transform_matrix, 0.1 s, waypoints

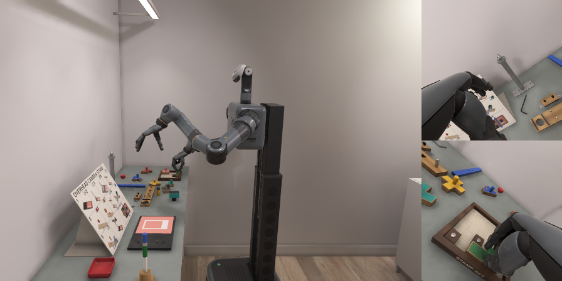R 424 -378 56, 2 0 -100, 100 -5 2, 8, tips 17 34 123, 24 58 125, 6 58 124, -14 43 57. L 587 152 335, 0 0 -100, -100 0 0, 96, tips 17 13 122, 29 -106 123, 6 -107 125, -18 -107 121. Base. Camera 488 1769 716, -13 -97 -20, -99 13 3
right matrix: 0.054 0.998 0.016 0.424 0.999 -0.054 0.001 -0.378 0.002 0.016 -1.000 0.056; gripper: 0.008; thumb: 0.017 0.034 0.123; index: 0.024 0.058 0.125; middle: 0.006 0.058 0.124; ring: -0.014 0.043 0.057
left matrix: 0.000 -1.000 0.000 0.587 -1.000 0.000 0.000 0.152 0.000 0.000 -1.000 0.335; gripper: 0.096; thumb: 0.017 0.013 0.122; index: 0.029 -0.106 0.123; middle: 0.006 -0.107 0.125; ring: -0.018 -0.107 0.121
base: 0.000 0.000 0.000

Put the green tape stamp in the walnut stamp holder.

right matrix: 0.055 0.998 0.016 0.424 0.998 -0.055 0.001 -0.378 0.002 0.016 -1.000 0.050; gripper: 0.000; thumb: 0.017 0.037 0.123; index: 0.024 0.056 0.124; middle: 0.006 0.057 0.124; ring: -0.014 0.043 0.056
left matrix: 0.000 -1.000 0.000 0.587 -1.000 0.000 0.000 0.151 0.000 0.000 -1.000 0.335
